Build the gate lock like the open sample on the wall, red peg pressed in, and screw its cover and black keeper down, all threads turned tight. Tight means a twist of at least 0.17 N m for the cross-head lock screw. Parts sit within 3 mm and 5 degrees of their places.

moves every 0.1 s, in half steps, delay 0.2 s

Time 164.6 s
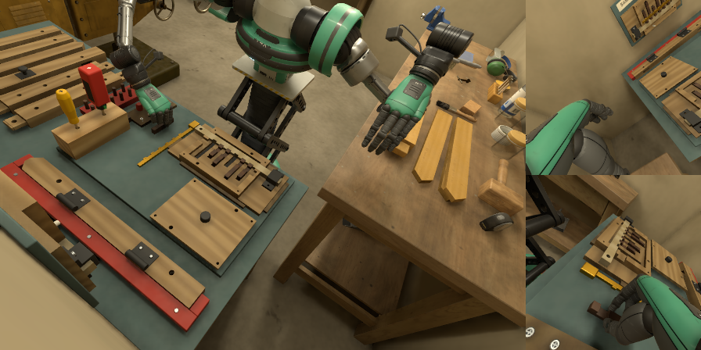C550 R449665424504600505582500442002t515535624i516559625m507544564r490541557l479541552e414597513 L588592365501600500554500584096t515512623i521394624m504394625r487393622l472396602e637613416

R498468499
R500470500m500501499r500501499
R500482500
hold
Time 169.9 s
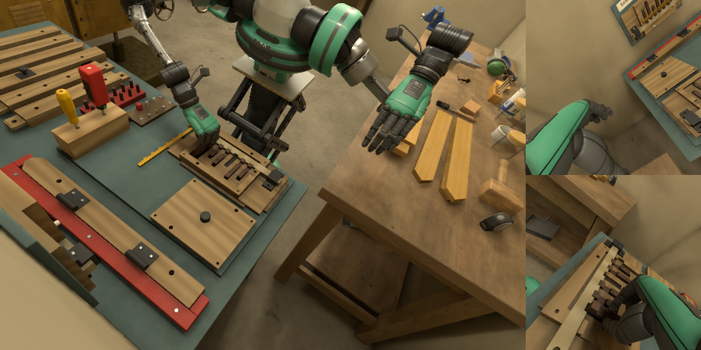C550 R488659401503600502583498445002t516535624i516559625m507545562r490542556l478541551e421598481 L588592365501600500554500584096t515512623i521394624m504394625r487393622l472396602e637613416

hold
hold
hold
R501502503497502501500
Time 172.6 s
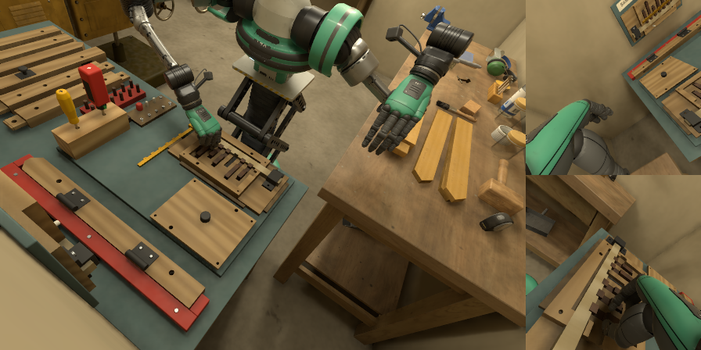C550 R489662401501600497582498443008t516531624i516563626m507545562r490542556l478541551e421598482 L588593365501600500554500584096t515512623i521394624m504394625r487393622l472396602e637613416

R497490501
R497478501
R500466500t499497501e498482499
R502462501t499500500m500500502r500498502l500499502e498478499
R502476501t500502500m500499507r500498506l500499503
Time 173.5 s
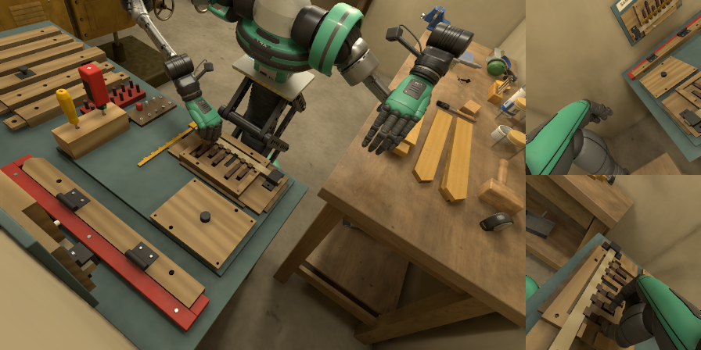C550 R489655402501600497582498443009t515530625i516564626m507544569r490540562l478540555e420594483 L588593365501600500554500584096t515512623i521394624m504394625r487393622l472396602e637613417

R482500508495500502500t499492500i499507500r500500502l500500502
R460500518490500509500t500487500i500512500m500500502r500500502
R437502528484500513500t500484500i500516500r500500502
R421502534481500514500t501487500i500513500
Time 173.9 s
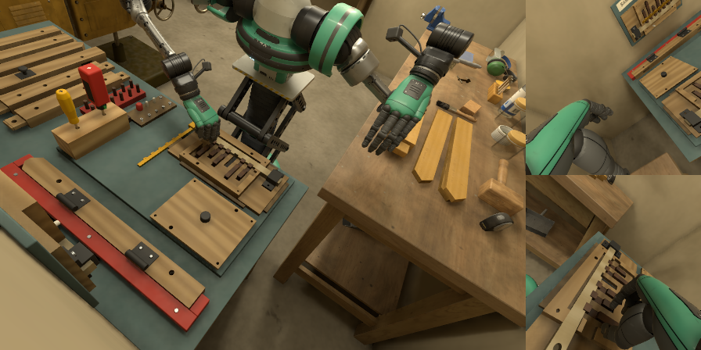C550 R484655403498600494582498443020t515522625i515571626m507544574r490540564l478539559e418594487 L588593365501600500554500584096t515512623i521394624m504394625r487393622l472396602e637613417

R413502538479498515500e479490587
R412500535478498517500
R415500534479500515500
R415502534479500515500t500499500
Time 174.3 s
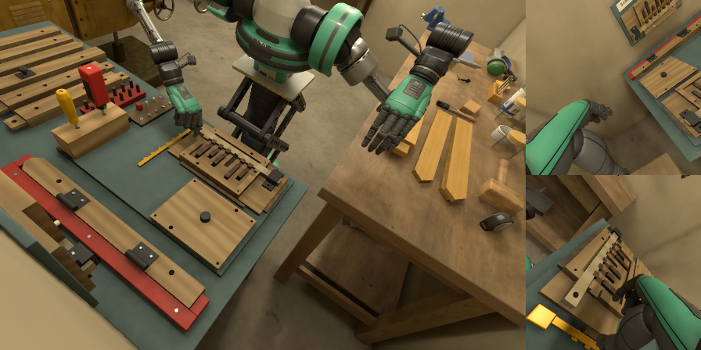C550 R466655410487597478583498444039t515510625i515584626m506544574r490540566l479540559e414592506 L587592365501600500554500584096t515512623i521394624m504394625r487393622l472396602e637613416

R412502535480500516500
R412502535480500516500
R415504534479498515500
R413506533479500515500
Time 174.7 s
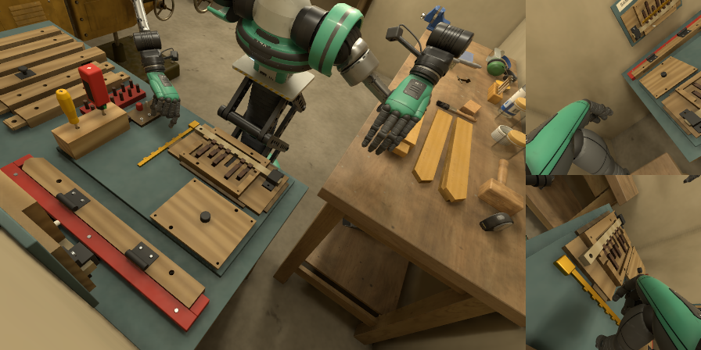C550 R444655418475588461583499444040t515509625i515584626m506544574r490540566l479540559e414592525 L588592365501600500554500584096t515512623i521394624m504394625r487393622l472396602e637613416

R413510533479500515500
R415516532479500515500
R426520528481500514500
R441522523485498511500
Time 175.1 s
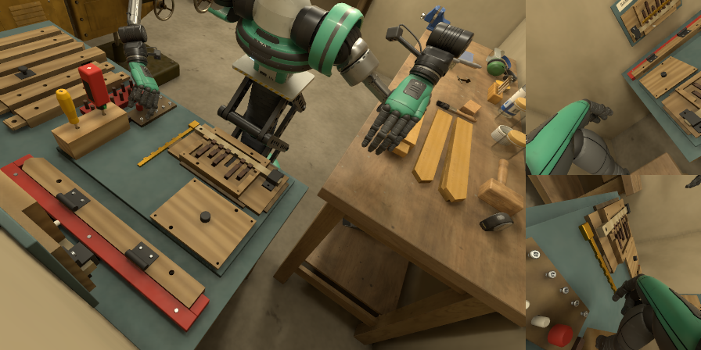C550 R427657424467579449583499444040t515509625i515584626m506544574r490540566l479540559e418591539 L588592365501600500554500584096t515512623i521394624m504394625r487393622l472396602e637613416

R459518515490498509500
R472514510493500506500
R487508505497500503500
hold
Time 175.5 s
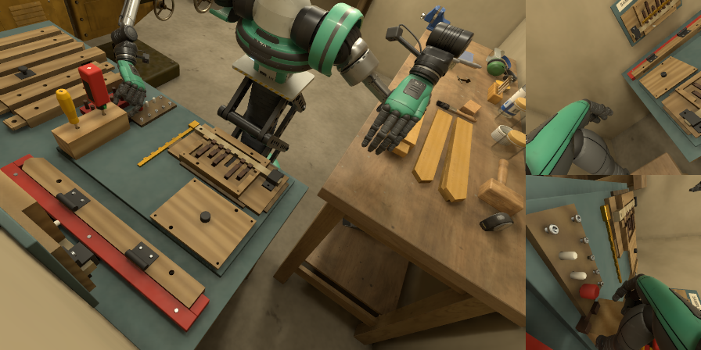C550 R416661428462572442583500445040t515509625i515584626m506544574r490540566l479540559e420591543 L588592365501600500554500584096t515512623i521394624m504394625r487393622l472396602e637613416

hold
hold
R500522500
R503542499
R503536499
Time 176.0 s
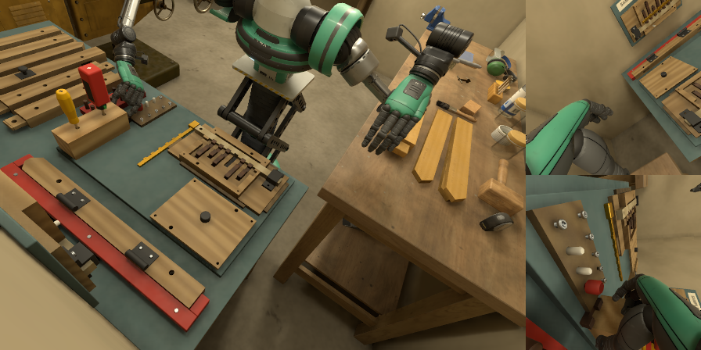C550 R416662428462572442583500445040t515509625i515584626m506544574r490540566l479540559e420591543 L588592365501600500554500584096t515512623i521394624m504394625r487393622l472396602e637613416

R500520500
hold
hold
hold
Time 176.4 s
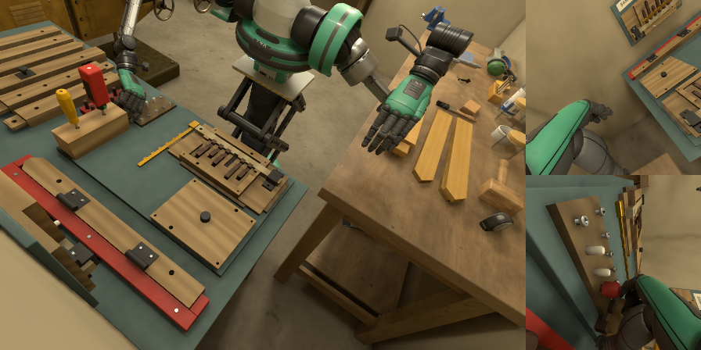C550 R416668428462572442583500445040t515509625i515584626m506544574r490540566l479540559e419593541 L587592365501600500554500584096t515512623i521394624m504394625r487393622l472396602e637613416

hold
Rt500501500i500498500
Rt500503500i500496500
Rt500504500
Ri500496500
Rt500503500i500495500
Rt500503500i500495500
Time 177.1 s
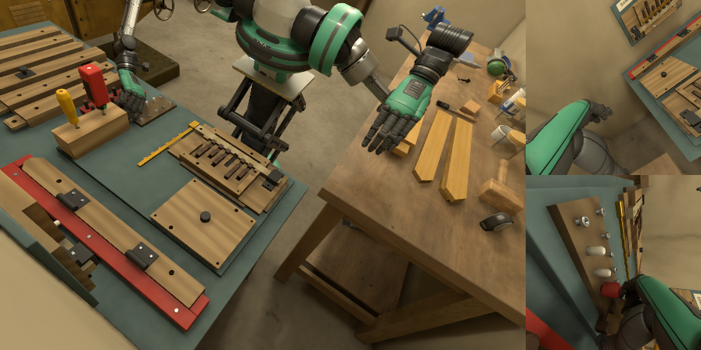C550 R416668428462572442583500445035t516512625i515580626m506544574r490540566l479540559e419593541 L588592365501600500554500584096t515512623i521394624m504394625r487393622l472396602e637613416

Rt500499500i500499500
Rt500504499i500495499m500500499
Rt500509499i501491499m500500497r500500497l500500498
Rt500512498i501489498l501500497
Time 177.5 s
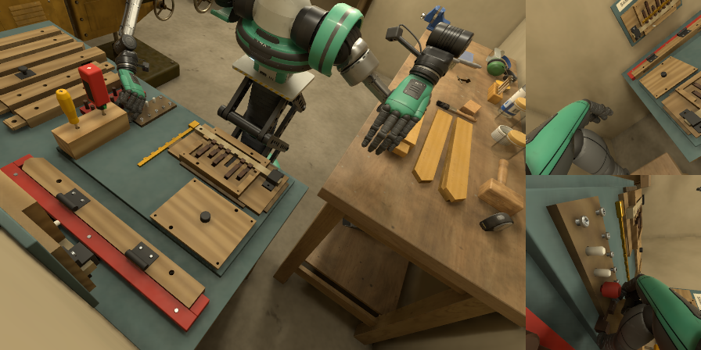C550 R416668428462572442583500445034t515512625i515577626m506544574r490540566l479540559e419593541 L588592365501600500554500584096t515512623i521394624m504394625r487393622l472396602e637613416

R500500500t500511499m500500497r500500497
Rt501513499i501487498m500500497r500500497l501501498
Rm500500497l500500498
Ri501488498m500500497r500500497l500500498
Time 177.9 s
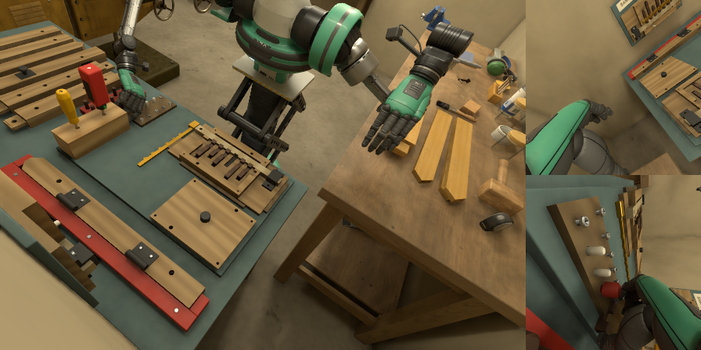C550 R416668428462572442583500445031t515514624i515576625m506544569r490540561l479540556e419593541 L588592365501600500554500584096t515512623i521394624m504394625r487393622l472396602e637613416

hold
Rm500500497r500501497l500501498
hold
R500492500m500500497r500501498l500501498
R500484500
R500476500
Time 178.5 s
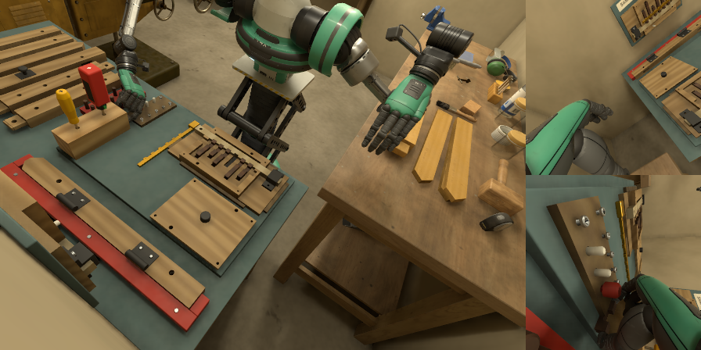C550 R416667428462572442583500445031t515514624i515576625m506544565r490541558l478541552e419593541 L588592365501600500554500584096t515512623i521394624m504394625r487393622l472396602e637613416

R500472500m500501499r499501499l500501499
R500470500
R500472500
R500482500
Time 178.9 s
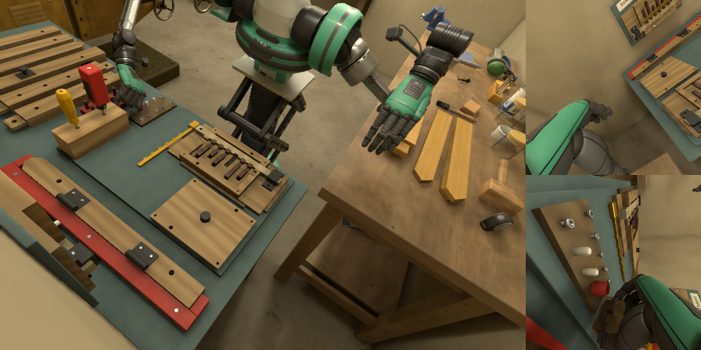C550 R416661428462572442583500445032t515514624i515576625m506545563r490542556l478542551e420591543 L588592365501600500554500584096t515512623i521394624m504394625r487393622l472396602e637613416

R498492499
hold
R500500500
R502500501500502500500
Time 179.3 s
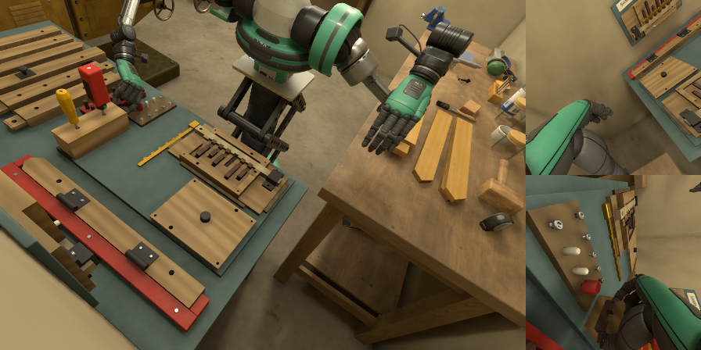C550 R416659428462572442583500445032t515514624i515576625m506545563r490542556l478542551e420591544 L588592365501600500554500584096t515512623i521394624m504394625r487393622l472396602e637613416

R510496498500508500500
R516490494500516500500
R520490493502520501500
R521490491500520500500
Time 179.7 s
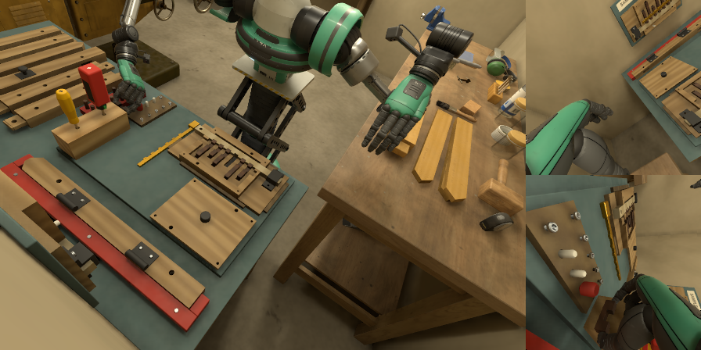C550 R418659427458572444580500440032t515514624i515576625m506545563r490542556l478542551e420590544 L587592365501600500554500584096t515512623i521394624m504394625r487393622l472396602e637613416

R521492491498520499500
R524494490500522500500
R529494488500528500500
R530494486500532500500e489508469
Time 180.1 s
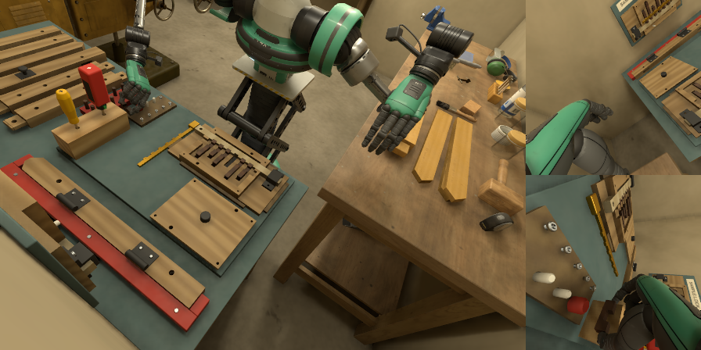C550 R422657426450572452570500428032t515514624i515576625m506545563r490542556l478542551e420591543 L588592365501600500554500584096t515512623i521394624m504394625r487393622l472396602e637613416

R531496483500536500500
R534496481497538501500
R537498485498538499500
R535498484500536500500
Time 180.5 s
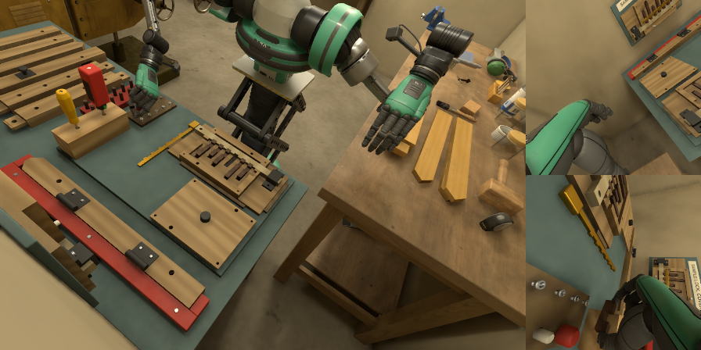C550 R429657423439572466549500413032t515514624i515576625m506545563r490542556l478542551e417594535 L588592365501600500554500584096t515512623i521394624m504394625r487393622l472396602e637613416

R536500482500536500500
R536502482500536500500
R535508484500536500500
R532516485503536499500
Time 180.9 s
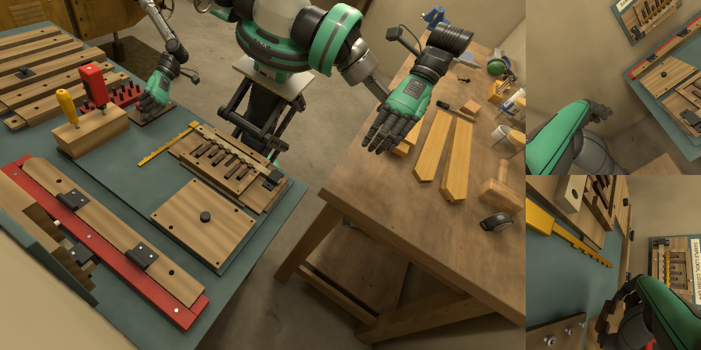C550 R436657419433572483523499403032t515514625i515576625m506545563r490542556l478542551e415601519 L588592365501600500554500584096t515512623i521394624m504394625r487393622l472396602e637613416

R528526485502534496500e514534419
R525536487502528494500
R517538490502520494500
R510536496502512496500
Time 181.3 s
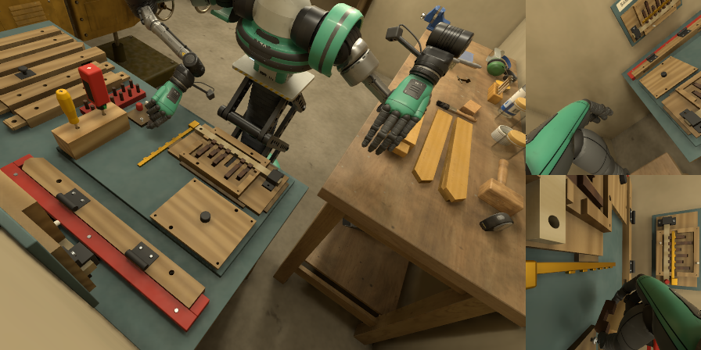C550 R443662417433575500499499400032t515514625i515576625m506545563r490542556l478542551e418609502 L588592365501600500554500584096t515512623i521394624m504394625r487393622l472396602e637613416

R504524500
R500512500
hold
hold
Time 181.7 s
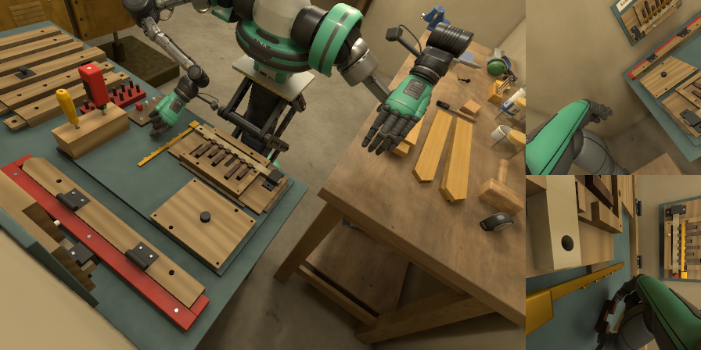C550 R444668416435576504493500400032t515514625i515576625m506545563r490542556l478542551e420613499 L588592365501600500554500584096t515512623i521394624m504394625r487393622l472396602e637613416

Rt500512498r500501499
Rt500506499i501494499r500501500
Rt500499500i500501500r500499500
Rr500499500
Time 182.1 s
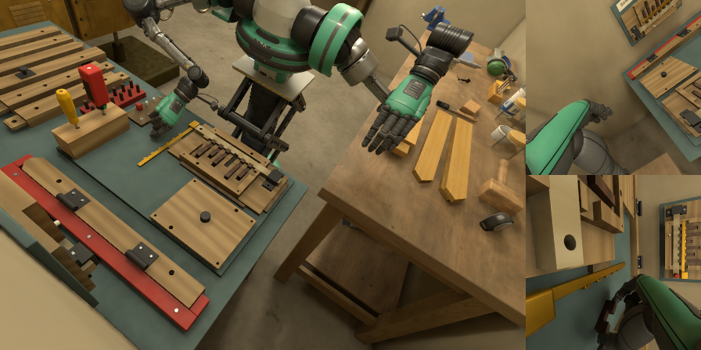C550 R444668416435576504493500400032t515513624i515576625m506545563r490543556l478542551e420613499 L588592365501600500554500584096t515512623i521394624m504394625r487393622l472396602e637613416

Rt500499500i500502500
Rt500498500i500502500
Rt500497500i500503500
Rt500497500i500505500m500499505r500499504l500499501
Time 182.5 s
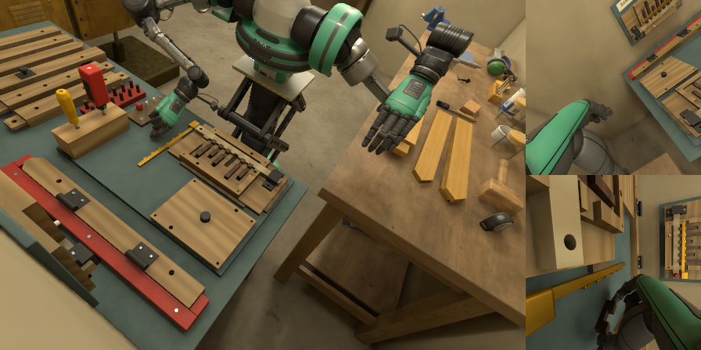C550 R444668416435576504493500400036t515511624i515579625m506545563r490542556l478542551e420613499 L588592365501600500554500584096t515512623i521394624m504394625r487393622l472396602e637613416

Rt500499500m500500506l501497503
Rt500501500m500500506r500499507l501497504
Rm500500506l501499505
Rm500499505r500499503
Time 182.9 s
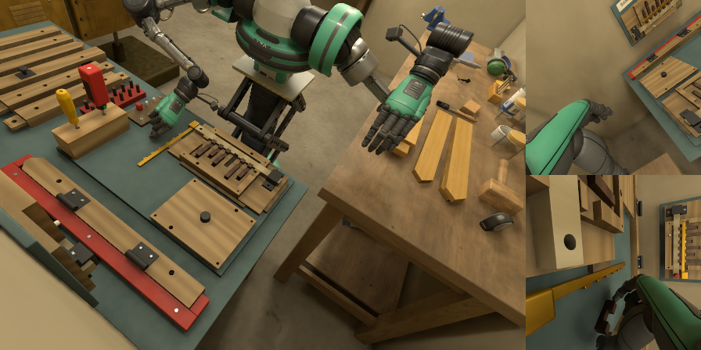C550 R444668416435576504493500400039t515509624i515583625m506544569r490540561l479539554e420613499 L588592365501600500554500584096t515512623i521394624m504394625r487393622l472396602e637613416

Rr500500502l500499502
R500492500r500500502l500500502
R500482500
R500470500l500500502
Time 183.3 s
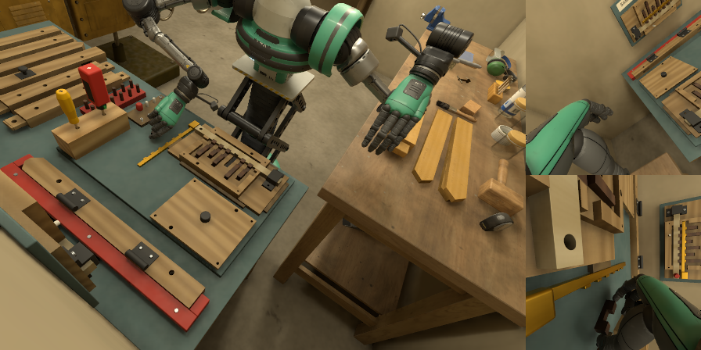C550 R444667416435576504494500400038t515510624i515583625m506543574r490540565l478539558e419613499 L588592365501600500554500584096t515512623i521394624m504394625r487393622l472396602e637613416

R500462500
R499470502
R500486500
hold
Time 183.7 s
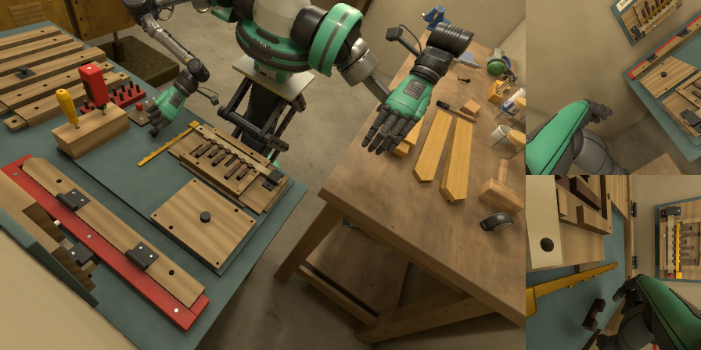C550 R444661416435576504494500400038t515510624i515583625m506543574r490540566l478539560e419610499 L588592365501600500554500584096t515512623i521394624m504394625r487393622l472396602e637613416

R500500500
Ri500499500
R499500502501496498500t500506500i500494500
R501500503501488498500t500511500i500488500
R500500500501478498500t500511500i500488500
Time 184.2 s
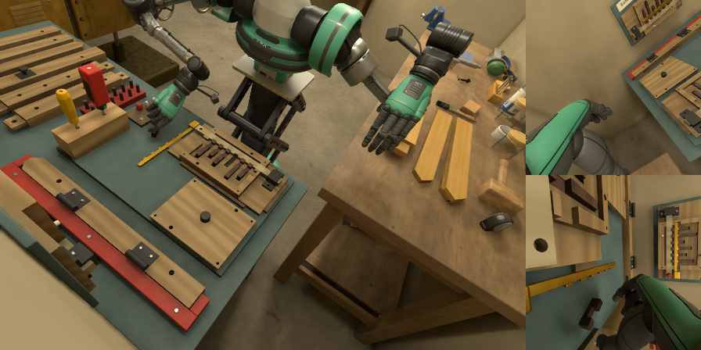C550 R444661416435576504494500400038t515510624i515582625m506543574r490540566l478539560e418610500 L588592365501600500554500584096t515512623i521394624m504394625r487393622l472396602e637613416

R499500502502468496500t500510500i500489500e486474540
R499498502500464496500t500508500i500495500
R497498501500464496500t500503500i500496500
R499498502500464494500t500503500
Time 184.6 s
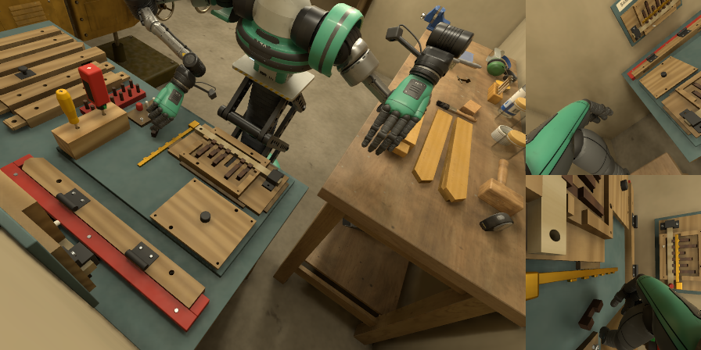C550 R444661416437577490516501401016t515525625i515568625m506543574r490540566l478539560e416606508 L588593365501600500554500584096t515512623i521394624m504394625r487393622l472396602e637613416

R497498501500464494500t501510497i502487497m500500499r500501499l501501499
R497500501502464496500t500502500i500499500m500500501r500500501l501500500
R497500501502464496500r500500501
R497498501502464494500
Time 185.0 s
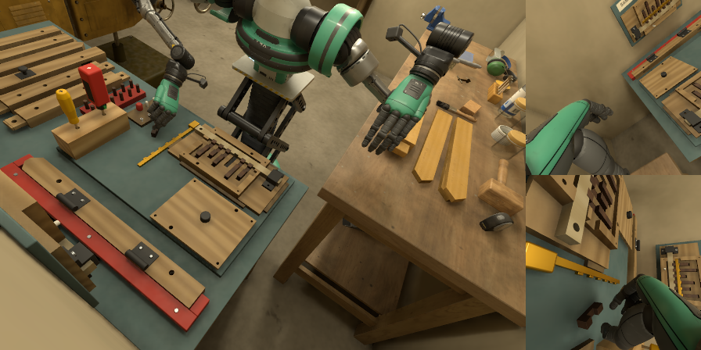C550 R444660416443579477539501408006t516531623i516560624m506543573r490540565l479539559e415601518 L588592365501600500554500584096t515512623i521394624m504394625r487393622l472396602e637613416

R496500500502464494500
R496500500502464494500
R497498501502464494500
R498498499503464497500
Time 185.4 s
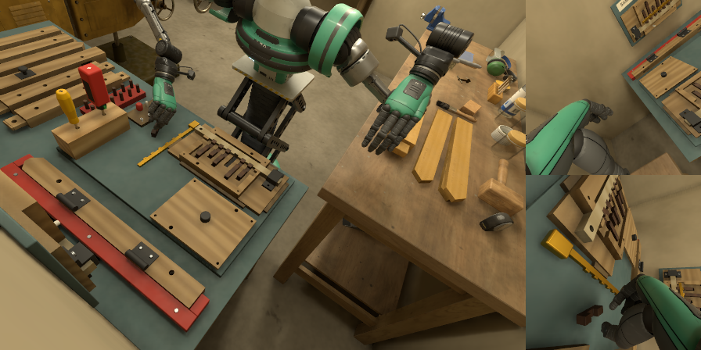C550 R444661415454581464563501422011t515528624i515565625m506543575r490540566l479539560e415596524 L588592365501600500554500584096t515512623i521394624m504394625r487393622l472396602e637613416

R496500498503464497500e497474497
R496500500503464497500
R496498500503464497500
R498500499503464497500
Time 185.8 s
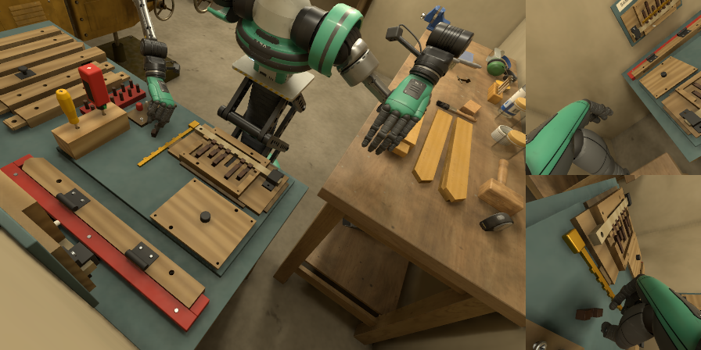C550 R444660415467583455581501442011t515528624i515565625m506543575r490540566l479539560e414591524 L588592365501600500554500584096t515512623i521394624m504394625r487393622l472396602e637613416

R499500497505464498500
R499500497505462498500
R498498499503462497500e498504480
R499498497503466497500
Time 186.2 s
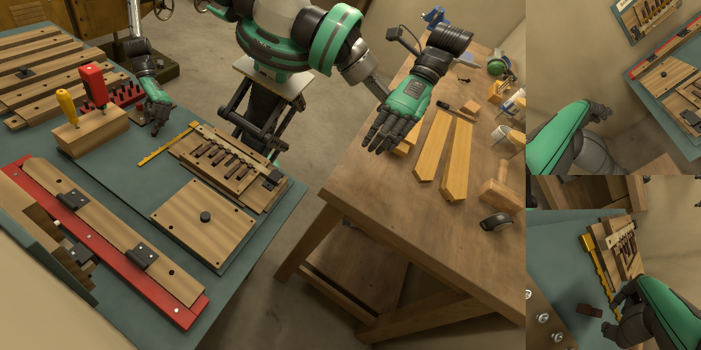C550 R443660414481585450594501466011t515528624i515565625m506543575r490540566l479539560e414592521 L588593365501600500554500584096t515512623i521394624m504394625r487393622l472396602e637613416

R499498497503472499500
R498498499503478499500
R498498499503486499500
R501500498500492500500
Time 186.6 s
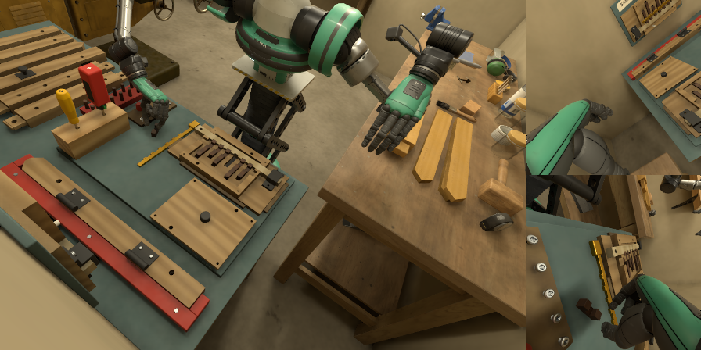C550 R444660414494586449599500489011t515528624i515565625m506543575r490540566l479539560e413593516 L588592365501600500554500584096t515512623i521394624m504394625r487393622l472396602e637613416

hold
R499500502
hold
hold
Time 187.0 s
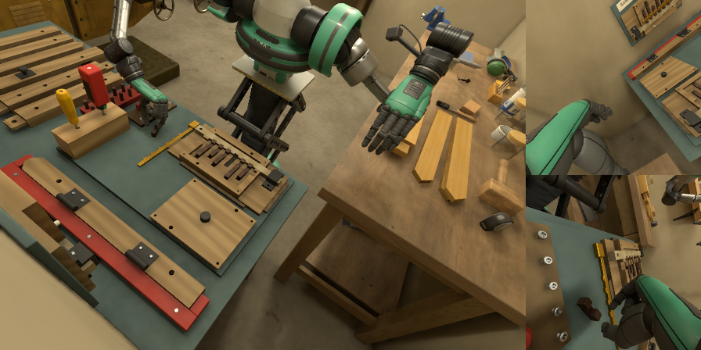C550 R444660414497586449600500494011t515528624i515565625m506543575r490540566l479539560e413593515 L588592365501600500554500584096t515512623i521394624m504394625r487393622l472396602e637613416

hold
R500514500
R501526498502502501500
R501530498
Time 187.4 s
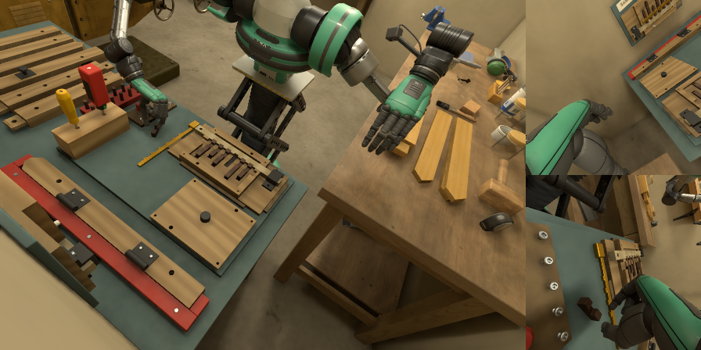C550 R444661414497586449600500494011t515528624i515565625m506543575r490540566l479539560e414593515 L588592365501600500554500584096t515512623i521394624m504394625r487393622l472396602e637613416

R500528500
R501520503
R500510500
hold
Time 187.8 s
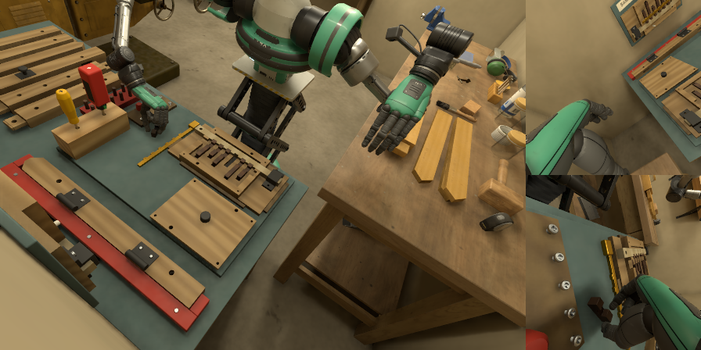C550 R444667414496587450600501493011t515528624i515565625m506543575r490540566l479539560e414596514 L588593365501600500554500584096t515512623i521394624m504394625r487393622l472396602e637613416

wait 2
Rt500505500i501495500
hold
Rt499505500i500494500
Rt500505500i500495500
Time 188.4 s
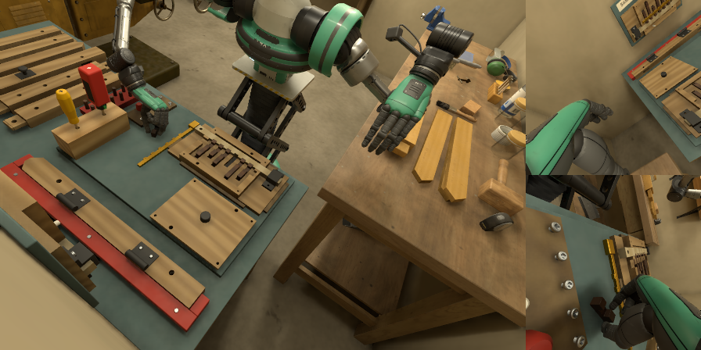C550 R444668413496587450600501493008t515530625i516563626m506543575r490540566l479539560e414596513 L588592365501600500554500584096t515512623i521394624m504394625r487393622l472396602e637613416

Rt500505500i500494500
Rt501504499i501496499m500500499r500500499
Rt501508497i502492497m500500497r500500498l500501498
Rt501512495i502489495r500500497l500500497
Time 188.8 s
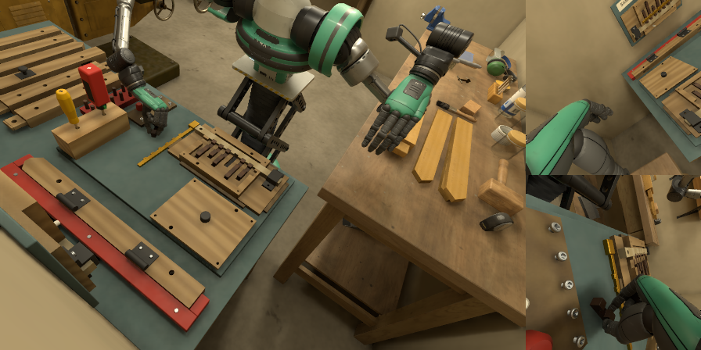C550 R444668413496586450600501493003t515534625i515559627m506543575r490540566l479539560e414596513 L588592365501600500554500584096t515512623i521394624m504394625r487393622l472396602e637613416

Rt501511496m500500497r500500497l501500497
Rt501512496i501488496m500500497r500500497l501500497
Rm500500497r500500497
Rm500500497r500500497l500500498
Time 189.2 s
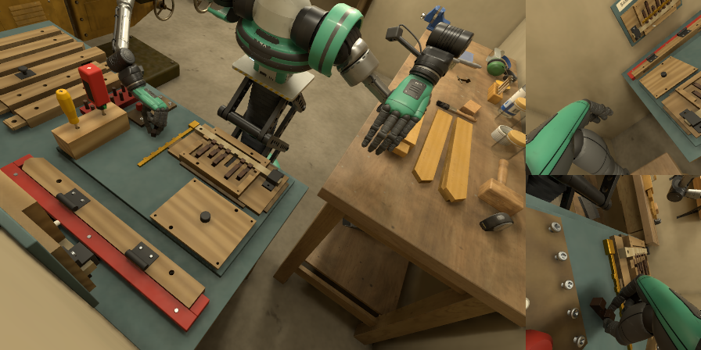C550 R444668413496587450600501493002t515534624i516558625m506544571r490540563l479539557e414596513 L588592365501600500554500584096t515512623i521394624m504394625r487393622l472396602e637613416

Ri502488496m500500497r500500497l500500498
hold
R502496501m500500497r500501498l500501498
R502488501
R500480500m500500497r500501498
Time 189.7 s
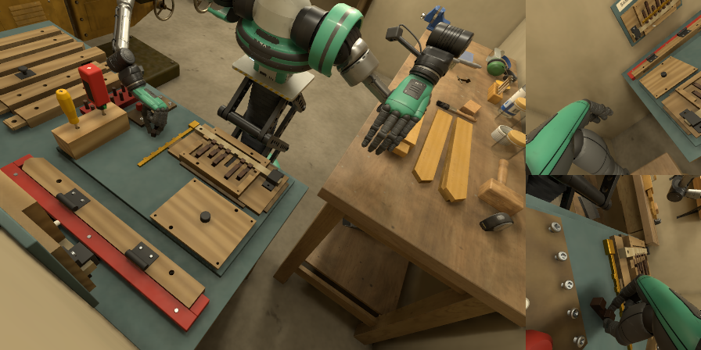C550 R444668413496587450600501493002t515534624i516558626m507544567r490540559l479539553e414596513 L588592365501600500554500584096t515512623i521394624m504394625r487393622l472396602e637613416

R498474499e498486504
R500470500m500501498r499501499l500501499e498484504
R500470500e498486504
R500476500
